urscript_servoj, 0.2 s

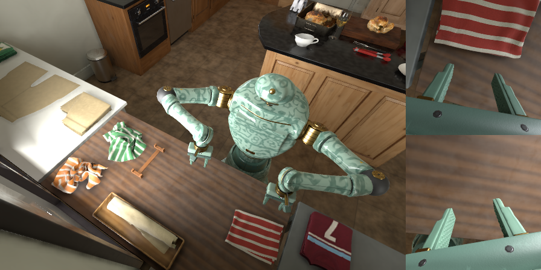R joints 123 49 -99 125 -117 103 23, 457 -188 974, 18 0 -98, 34 -94 6, 59. L joints 130 50 -108 123 -113 97 51, 464 205 969, 18 0 -98, 16 -99 2, 59. Torso joints 229. Base. Camera 888 68 1920, -51 -28 -81, -50 86 2
servoj([2.1538, 0.8606, -1.7266, 2.1772, -2.0487, 1.7896, 0.3940]) # right
rq_move(117) # right
servoj([2.2623, 0.8727, -1.8771, 2.1546, -1.9740, 1.6868, 0.8952]) # left
rq_move(118) # left
set_torso([0.229])
set_base([0.000, 0.000, 0.0000])

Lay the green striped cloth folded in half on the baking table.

servoj([2.1539, 0.8661, -1.7268, 2.1781, -2.0483, 1.7881, 0.3905]) # right
servoj([2.2630, 0.8680, -1.8762, 2.1545, -1.9741, 1.6885, 0.8988]) # left
set_base([0.000, -0.047, 0.0003])
